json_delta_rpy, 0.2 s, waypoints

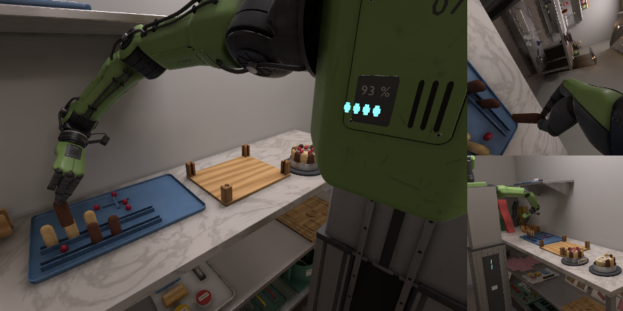R 320 -620 1005, 57 -6 -82, 11 99 0, 0, tips 15 36 124, 17 57 125, 6 45 63, -10 42 56. Base. Camera 352 47 1323, -63 -67 -39, -72 70 -3

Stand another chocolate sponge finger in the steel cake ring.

{"arm": {"position": {"x": 0.0, "y": -0.5, "z": 1.1}, "thumb": {"thumb_x": 1.0, "thumb_y": 9.2, "thumb_z": -2.9}, "index": {"index_x": 1.1, "index_y": -8.0, "index_z": -2.9}, "middle": {"middle_x": 0.0, "middle_y": 0.0, "middle_z": -0.1}, "ring": {"ring_x": 0.0, "ring_y": 0.0, "ring_z": -0.1}}}
